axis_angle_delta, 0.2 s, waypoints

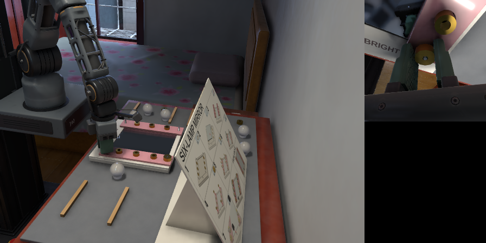R 362 -183 53, 0 0 -100, 59 -81 0, 23. Base. Camera 716 -966 599, -13 87 -47, 98 18 6

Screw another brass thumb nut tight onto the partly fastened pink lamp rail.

position: 0.0 0.0 0.0; rotation: 0.46 0.40 -0.79 0.8; gripper: 3.8
base: 0.0 0.0 0.0
